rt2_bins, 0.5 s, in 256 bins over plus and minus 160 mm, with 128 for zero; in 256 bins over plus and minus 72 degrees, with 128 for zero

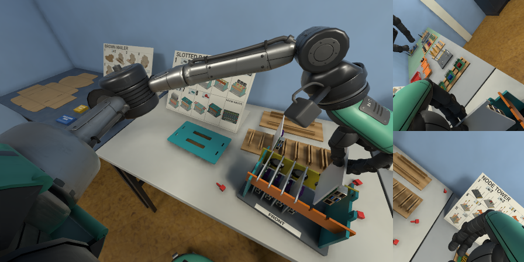R 380 -356 1129, 0 0 -100, 100 1 0, 12, tips 15 34 125, 24 60 126, 6 61 125, -10 40 66, -21 39 60. L 401 -117 1033, 15 -12 -98, 22 97 -8, 0, tips 15 -41 124, 23 -54 125, 6 -54 125, -10 -42 56, -22 -41 51. Base. Head 28 37. Camera 137 41 1289, 62 37 -69, 46 -88 -6

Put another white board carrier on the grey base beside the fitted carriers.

0 128 128 128 128 128 128 223 128 128 128 128 128 128 128 128 128 128 128 128 128 128 128 129 129 76 128 128 128 255 128 128 128 128 128 128 128 128 128 128 128 128 128 128 128 128 128 128 128 128
